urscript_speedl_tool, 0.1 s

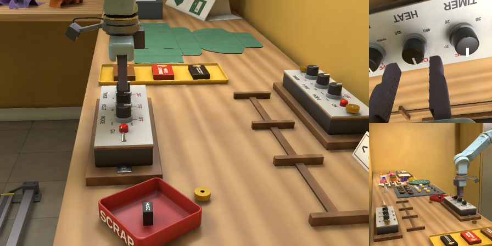R -112 284 821, 0 100 1, -12 -1 99, 35. Camera 398, 1 42 91, 100 -3 0

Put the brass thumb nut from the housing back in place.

speedl(in_tool([0.010, 0.216, -0.007, 0.00, 0.00, 0.00]), a=5)
rq_move(142)
